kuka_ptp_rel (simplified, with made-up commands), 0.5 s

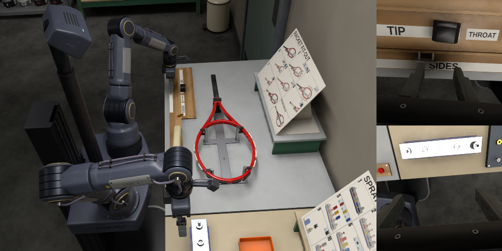R joints -46 -14 -43 88 -30 103 -3, 307 -386 346, 0 0 -100, 0 -100 0, 110. L joints 74 21 24 97 -27 51 -41, 281 567 47, -1 0 -100, -5 -100 0, 44. Torso joints 521. Base. Camera 322 -901 1231, 2 70 -72, 100 -5 -3

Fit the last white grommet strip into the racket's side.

L: PTP_REL {A1 1.44, A2 2.04, A3 -0.43, A4 -3.80, A5 1.07, A6 0.95, A7 -3.03}
